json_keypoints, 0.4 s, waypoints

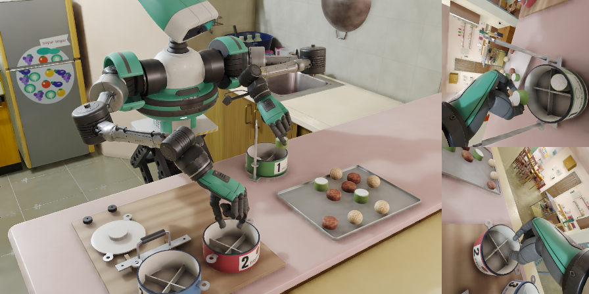R 693 -207 103, 18 -5 -98, 65 75 8, 12, tips 15 27 125, 15 66 125, 6 43 74, -10 40 66, -22 39 60. L 415 160 109, 15 42 -89, -95 31 -1, 21, tips 15 -22 124, 15 -72 125, 6 -43 71, -10 -40 63, -22 -39 57. Base. Camera 1362 -645 701, -76 47 -45, 53 85 -1
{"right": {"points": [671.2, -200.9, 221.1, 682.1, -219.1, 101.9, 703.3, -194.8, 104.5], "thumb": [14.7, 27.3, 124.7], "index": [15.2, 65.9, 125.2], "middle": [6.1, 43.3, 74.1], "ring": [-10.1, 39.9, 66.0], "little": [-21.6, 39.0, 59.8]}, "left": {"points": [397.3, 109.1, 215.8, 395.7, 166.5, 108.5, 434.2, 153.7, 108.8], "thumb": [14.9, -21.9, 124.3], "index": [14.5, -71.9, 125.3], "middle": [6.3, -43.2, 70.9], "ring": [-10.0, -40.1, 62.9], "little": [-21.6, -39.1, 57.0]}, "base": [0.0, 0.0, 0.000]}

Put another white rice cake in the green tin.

{"right": {"points": [671.4, -200.5, 220.6, 682.2, -218.8, 101.4, 703.4, -194.5, 104.0], "thumb": [14.8, 27.4, 124.7], "index": [15.3, 66.4, 126.0], "middle": [6.0, 43.4, 74.7], "ring": [-10.2, 40.0, 66.5], "little": [-21.1, 39.0, 60.2]}, "left": {"points": [388.3, 106.6, 210.8, 392.6, 161.7, 103.5, 417.4, 153.5, 103.4], "thumb": [14.9, -25.7, 123.8], "index": [14.8, -68.0, 124.7], "middle": [6.3, -43.2, 71.2], "ring": [-10.0, -40.3, 63.3], "little": [-21.1, -39.1, 57.8]}, "base": [0.1, -0.1, 0.000]}
